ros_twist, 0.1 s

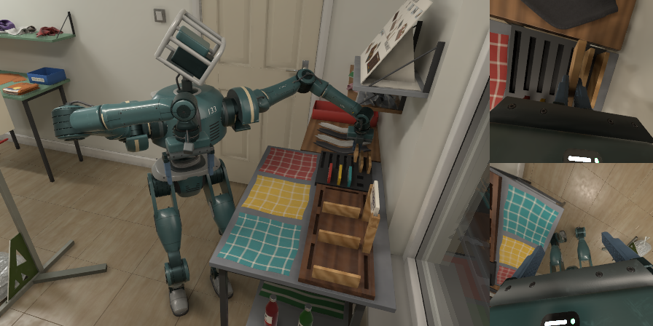R 403 -105 1101, 0 0 -100, 0 -100 0, 110. L 147 769 872, -25 23 -94, 65 76 1, 11. Base. Camera 1184 -295 1629, -77 36 -52, 41 91 2

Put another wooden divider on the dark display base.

right_twist: {linear: {x: 0.000, y: 0.000, z: 0.000}, angular: {x: 0.00, y: 0.00, z: 0.00}}
right_gripper: {position: 0.110}
left_twist: {linear: {x: 0.066, y: -0.076, z: 0.016}, angular: {x: 0.00, y: 0.00, z: 0.00}}
left_gripper: {position: 0.000}
cmd_vel: {linear: {x: 0.000, y: 0.000}, angular: {z: 0.00}}
